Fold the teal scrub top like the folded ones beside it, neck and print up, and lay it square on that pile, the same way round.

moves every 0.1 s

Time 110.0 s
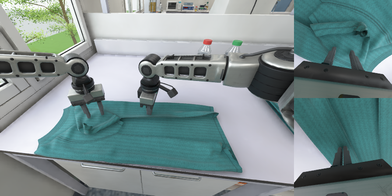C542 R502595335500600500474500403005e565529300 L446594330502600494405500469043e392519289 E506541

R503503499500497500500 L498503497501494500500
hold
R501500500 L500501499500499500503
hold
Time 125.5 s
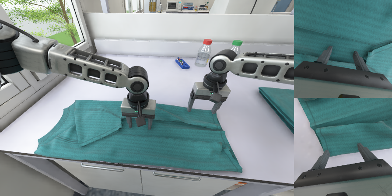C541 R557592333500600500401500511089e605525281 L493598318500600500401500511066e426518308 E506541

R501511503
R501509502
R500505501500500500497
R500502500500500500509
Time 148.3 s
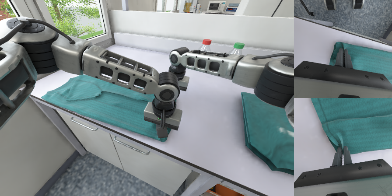C541 R531597359500600500407500537007e570532299 L512597310501600501407500537002e444518311 E506541

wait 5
L500504500
hold
hold
L499503500
hold
hold
hold
L500504500
hold
hold
hold
L499503500
hold
hold
hold
hold
L500504500
hold
hold
L499503500
hold
hold
hold
L500504500
hold
hold
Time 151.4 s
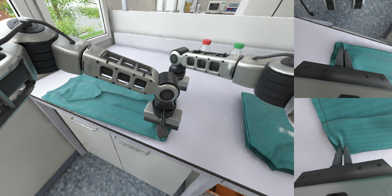C541 R531597359500600500407500537007e570532299 L512597310501600501407500537002e444519311 E506541

hold
L499503500
hold
hold
L500504500
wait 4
R502500499499500499500 L500499500499500499500
R503496498498500497500 L502495499498501498500
R504493498498500496495 L503492499498501497500
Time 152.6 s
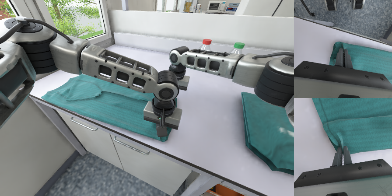C542 R531596358502600499407502537006e570531299 L512596310502600499407502537002e443518311 E506541

R505489498498500496500 L504489498498500496500
R506488498498501496500 L505488498498500496500
R506488497498501495500 L505488498498500496500
R507488496498500495500 L506487497498500495500
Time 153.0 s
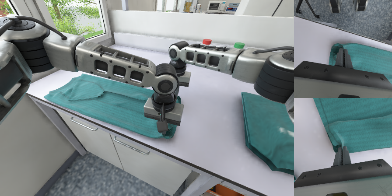C542 R534592357508600496408509537003e569529299 L514591309508600496407508537002e440518310 E506541

R508487496498500495500 L508487496498500495500
R510488496498500495500 L509488496498501495500
R511488495498500495500 L510489496498501495500
R512488495498501495500 L511489496497500495500
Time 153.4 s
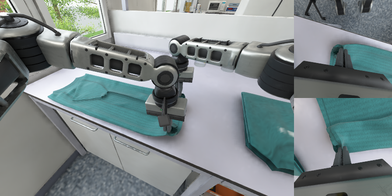C542 R538586355515599493408517537003e569525299 L518586307515599494409516538002e439517310 E506541

R512489495498501495500 L512489495497500495500
R512491495498500495500 L512490494498500495500
R513491495498500495500 L512491494499500496500e504497500
R513492495498500496500 L512492494498500496500e505497500
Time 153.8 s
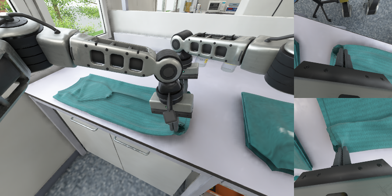C542 R543582353522597491410524537003e571523298 L523582305521597491410523537002e440517310 E506541

R512493494498501497500 L512492495498501496500
R510494495499501497500 L511494496499501496500
R509495496499500497500 L509495496499500497500
R506497498 L505497497
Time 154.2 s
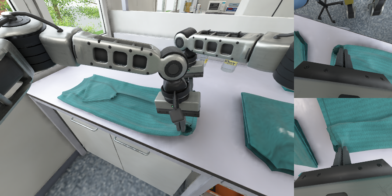C542 R548579351526596489412529537003e573521297 L528579303526596488412529537002e442517310 E506541

L502499499
hold
hold
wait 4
R504497497500500498500 L504497498500500499500
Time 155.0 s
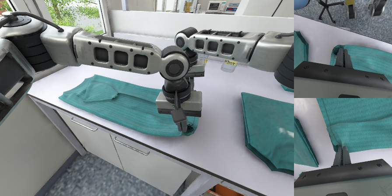C542 R548579351527596488412529537003e574521297 L528579303527596488412529537002e442517310 E506541

R508493495499500497500 L508493496499500497500
R512490494499501497500e506491497 L511490494499500497500
R512490493498501497500e506490496 L512490493499500497500
R513490493498501497500 L512490493498501496500
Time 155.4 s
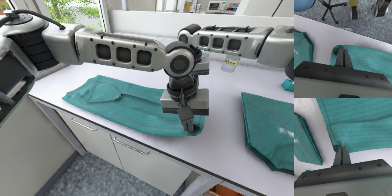C542 R552575348531594487413533537003e576518296 L532575300530594487413533536002e444516310 E506541

R513490493498500497500 L512489493498501496500
R514488493499500496500 L513489493498500496500
R515488492499501496500 L515487492499500496500
R516487491498501495500 L515487492499501496500
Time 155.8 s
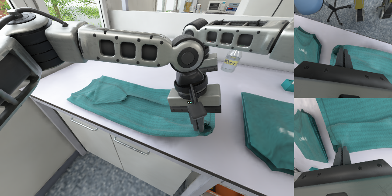C542 R558571345535592485415538537003e580515294 L538570297535592484415539536002e446516310 E506541

R516486492498500495500e506487494 L516486492498501496500
R516486492498500496500e505483493 L516486492498500495500
R517485491498501496500e504481492 L516486492498500495500
R517485491498501495500e504483492 L517485491498501495500
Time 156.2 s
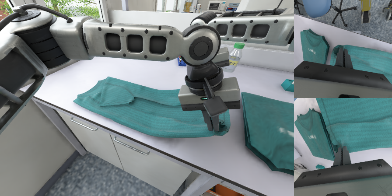C542 R565564341541589482418545536003e583508291 L545564294541589482418545536002e450515310 E506541

R517484492498501495500e505486492 L517484491498501495500
R518484491498501495500e506489493 L518484492498500495500
R518484491498500495500 L518484492498500495500
R518484491498500495500 L518483491498500495500
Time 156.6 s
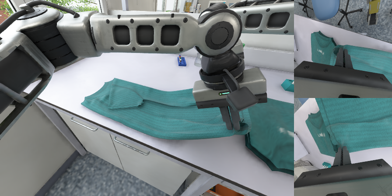C542 R573558337547586479422551535003e585503288 L552557290547586479422552535002e455514309 E506541

R518483492498500496500e505487491 L518483491498500495500e511493497
R519483492498500496500e503484490 L518484492499500496500
R518483491498500496500e504486490 L518484492499500496500
R518483491498500496500 L518483492498500496500
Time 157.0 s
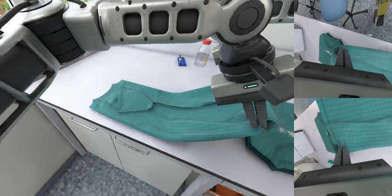C542 R581550334552582477425557534003e587498284 L560550286552582477425557534002e460512307 E506541

R518483492498501495500 L518483492498500496500
R518483493498500495500 L517484492498500496500
R517483493498500496500 L516484493498500496500
R516483493498500496500 L516483493499500496500
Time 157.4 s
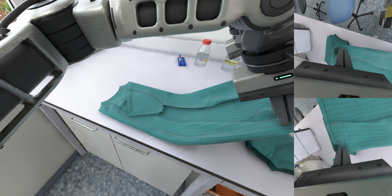C542 R588543330557579475428562532003e590495280 L567543283556578474428562532002e465511306 E506541

R516484493498500496500e502489491 L516483493499500496500
R515483493499500497500e500486490 L514484494499500496500
R513483494499500497500e499487490 L513484494498500497500
R513484494499500497500e499489491 L513484494499500497500
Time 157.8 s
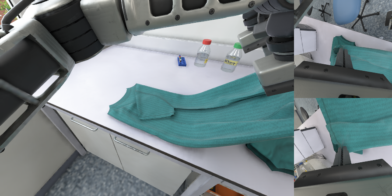C542 R594537328560576473431565531003e591490276 L573537281560576474431566531002e470509303 E506541

R512485495499500497500e499489492 L513485494499500498500
R511485495499500498500e499490492 L511485495499500498500
R510485496499500498500e498491493 L510486495499500498500
R510486496499500498500e498492493 L510486496499500497500
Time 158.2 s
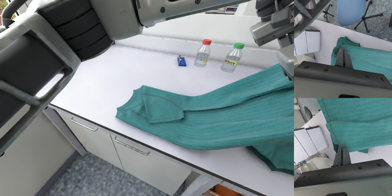C542 R600530325562573472433568530003e590486273 L579530278562573472433568530002e475507301 E506541

R509487496499500498500e497492494 L509487496
R508488496499500498500e497493494 L508488496499500498500
R507489497499500498500e498494495 L507489496
R505493498e499496497 L505494498
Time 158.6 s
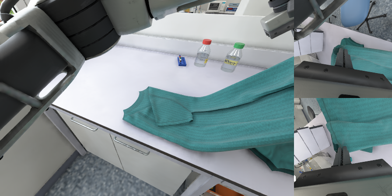C542 R603524323564571471435570529003e589483270 L582524276564571471435570529002e478505298 E506541

L502498500
hold
hold
hold
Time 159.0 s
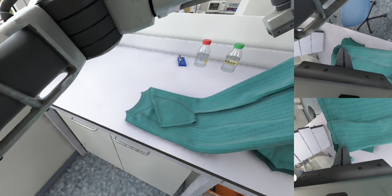C542 R604524323564571471435571529003e589482270 L583524276564571471435570529002e478505298 E506541

hold
hold
hold
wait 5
R496499503 L495500503
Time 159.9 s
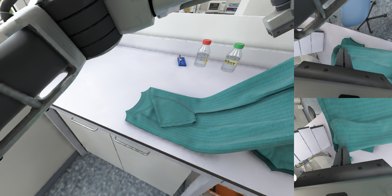C542 R604524323564571471435571529003e589482270 L583524276564571471435570529002e478505298 E506541

R491499507 L491499506
R488499509501500500500 L488498508
R487499509501500501500e487500508 L488499509500500501500
R487499510e485500508 L487499509
